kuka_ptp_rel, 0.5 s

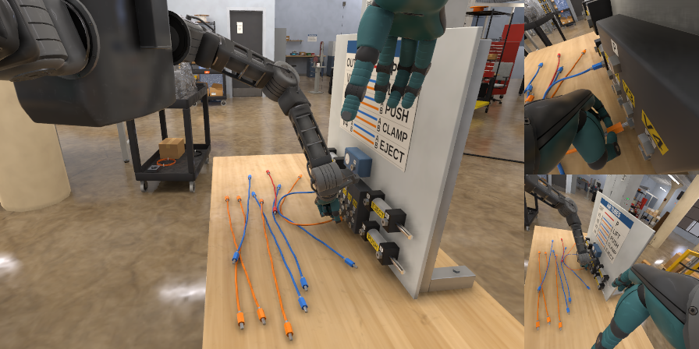R joints 107 62 -94 95 -53 75 148, 511 -244 513, -17 7 -98, 39 92 0, 96, tips 15 -12 123, 21 106 124, 4 106 125, -13 107 122. L joints 65 38 -114 81 -128 75 3, 499 323 22, 33 -5 -94, 37 -91 17, 1, tips 18 -36 106, 19 -59 108, 7 -45 63, -10 -43 56. Torso joints 569. Base. Camera 478 -629 575, -22 90 -38, 97 24 0

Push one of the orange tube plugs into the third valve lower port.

L: PTP_REL {A1 0.27, A2 0.15, A3 0.08, A4 0.13, A5 0.00, A6 0.11, A7 -0.12}
L: GRIP(0.0)
